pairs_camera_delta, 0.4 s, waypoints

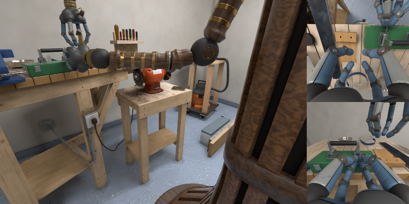R -430 -231 743, -78 -20 60, 47 44 76, 0, tips 0 -9 179, 9 0 179, 1 11 179, -11 -1 179. L -454 -355 856, 1 92 38, 13 38 -92, 44, tips 0 31 179, 32 0 179, 0 -32 179, -31 0 179. Base. Camera 1123, -1 -92 -39

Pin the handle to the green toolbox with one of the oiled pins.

R: position x=+0 y=+0 z=+0 grip=+3 thumb thumb_x=+0 thumb_y=-1 thumb_z=+0 index index_x=+3 index_y=+0 index_z=+0 middle middle_x=+0 middle_y=+2 middle_z=+0 ring ring_x=-2 ring_y=+0 ring_z=+0 | L: position x=+0 y=+0 z=+0 grip=-1 thumb thumb_x=+0 thumb_y=+0 thumb_z=+0 index index_x=+0 index_y=+0 index_z=+0 middle middle_x=+0 middle_y=+0 middle_z=+0 ring ring_x=+0 ring_y=+0 ring_z=+0 | base forward=+0 left=+0 turn_left=+0.0
